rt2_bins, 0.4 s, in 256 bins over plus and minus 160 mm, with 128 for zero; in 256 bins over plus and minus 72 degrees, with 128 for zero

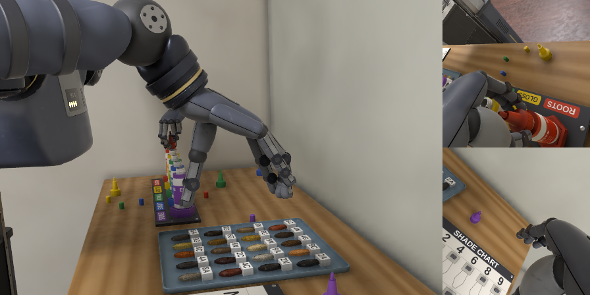R 406 -315 237, 0 0 -100, 96 30 0, 96, tips 15 -12 123, 21 106 124, 4 106 125, -13 107 122, -28 104 102. L 224 655 137, -1 0 -100, 53 85 0, 22, tips 16 -27 125, 24 -64 125, 7 -64 125, -10 -43 56, -22 -42 51. Base. Camera 395 -871 395, 0 98 -18, 100 -1 -5

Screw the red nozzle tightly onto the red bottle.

0 128 128 128 128 128 128 0 128 128 128 128 128 128 128 128 128 128 128 128 128 128 128 128 128 127 128 128 131 177 127 148 133 130 117 130 128 117 131 128 128 128 128 128 128 128 128 128
